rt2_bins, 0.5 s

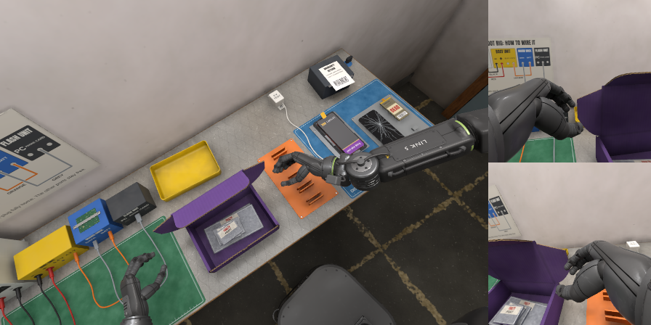R 498 -135 175, 28 76 -58, 95 -30 6, 27, tips 13 19 105, 17 59 105, 4 59 105, -10 59 103, -23 61 92. L 546 235 195, 35 -70 -62, -90 -7 -43, 28, tips 13 -19 104, 18 -59 105, 3 -59 105, -10 -60 102, -23 -61 92. Base. Camera 341 44 808, 37 -20 -91, -67 -73 -11

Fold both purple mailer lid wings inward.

0 166 129 139 141 133 120 169 128 128 128 128 128 128 128 128 128 128 128 128 128 128 128 169 120 127 94 187 106 169 128 128 128 128 128 128 128 128 128 128 128 128 128 128 128 128 128 128
